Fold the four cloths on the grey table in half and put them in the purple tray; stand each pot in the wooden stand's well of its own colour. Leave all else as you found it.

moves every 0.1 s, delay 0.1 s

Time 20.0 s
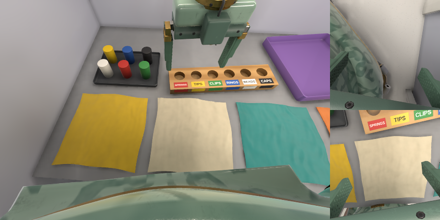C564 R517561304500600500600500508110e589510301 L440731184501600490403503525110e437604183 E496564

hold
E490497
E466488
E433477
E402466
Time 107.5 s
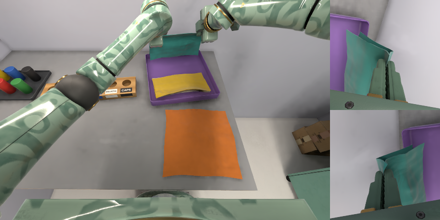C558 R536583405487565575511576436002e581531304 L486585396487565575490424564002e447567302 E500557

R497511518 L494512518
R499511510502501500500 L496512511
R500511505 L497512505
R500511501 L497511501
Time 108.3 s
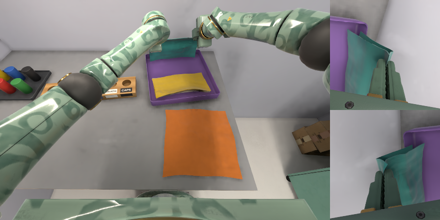C558 R535593408487564576511577437002e577538306 L486594400487564576490423563002e449568301 E500557

R502515485496501500500 L499517485496500500500
R503516485496500500500 L500517486496499499500
R503515485496500499500 L500516486496499500500
R503515484496501499500 L500516485496500500500e494512497
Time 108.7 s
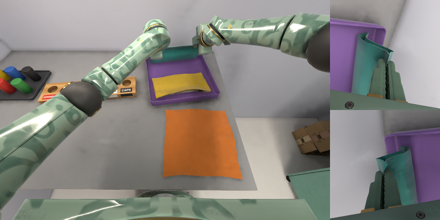C558 R536600402488569572512573432002e580539305 L487601394488568572489427567002e447573299 E500557

R502515484496501499500 L500516484496500500500e493513497
R502515485496500499500 L499517485496499500500
R503514485496500500500 L500516485496499500500
R503515484496501500500e505499498 L500515484496500499500
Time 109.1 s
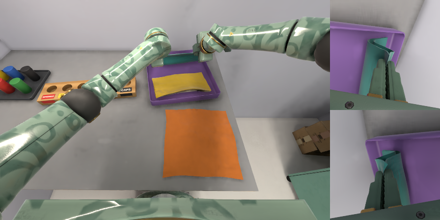C558 R537605395488572568512569429002e584539304 L488607387488572568488431571002e445578297 E500557

R503515484496501499500 L500516484496500499500
R502514484496500499500 L500516485496499500500
R503515485496500499500 L500515486496499500500
R503514486496501499500 L500514486496500500500
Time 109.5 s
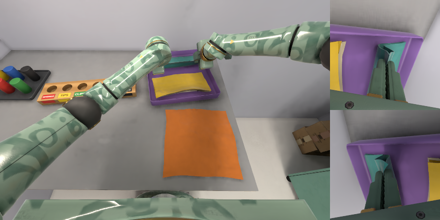C558 R538612389489576564513565425002e586539303 L489613381489576564487435575002e444582294 E500557

R501511487 L499512488496500500500
R501508490497501500500 L499510490
R502506492 L499508492498499500500
R501505494498500500500 L499506494
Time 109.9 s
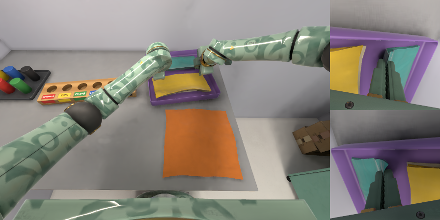C558 R539616385490578561512562423002e587540303 L489617377490578561487438577002e444585293 E500557

R501503496499500499500 L498504496
L498502498499500501500
hold
R500500499
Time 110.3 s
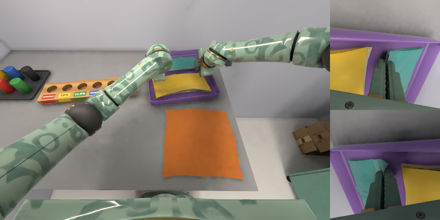C558 R539616384490579561513561422002e587540302 L490617376490579561487439578002e444585292 E500557

R500500499500500500512 L497501499500500500512
R500499500 L497500500
R498498501499500500519 L499499501500500500510
R498497502 L500498503
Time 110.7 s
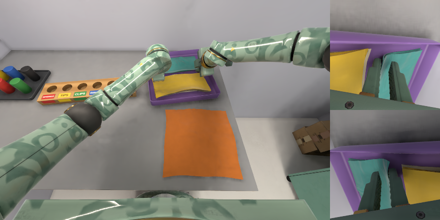C558 R539616385490579560513561422024e587540303 L489617376490579561487438578024e444585293 E500557

R498498502 L500499503
R499497503 L499497502
R499496501 L499496500
R500494497 L500494497499500500500
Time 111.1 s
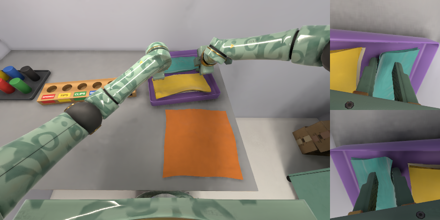C558 R539615385490579560513561422024e586539303 L489616377490579561487439578024e444584293 E500557

R501492493498500500503 L501493494497500500500
R502490491496501500500 L502490491496500499500
R501489490495501499500 L502488490495500499500
R501485490493500498500 L501486489493500499500
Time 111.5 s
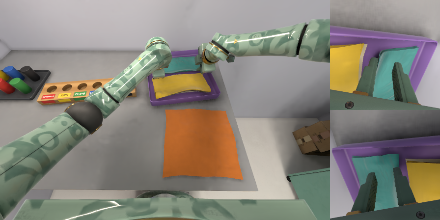C558 R539611382491582556513557419027e588535302 L489612374490582556487443581024e445584293 E500557

R502483489490500498500 L502483489490500499500
R502485488488500498500 L502484488488500498500
R503488485487500498500 L503488485487500498500
R505492479487501499500 L505493481488500498500
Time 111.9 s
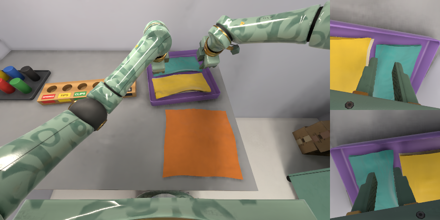C558 R540605377493591541515542410027e587529302 L490606368493591541485458590024e450581294 E500557

R508494474488502499500 L509495475488500498500
R513496467489502498500 L513497469488501499500e515504494
R517497460489503498500 L516498465489503499500e512505493
R519498455489503499500 L518498462490503499500e506504495
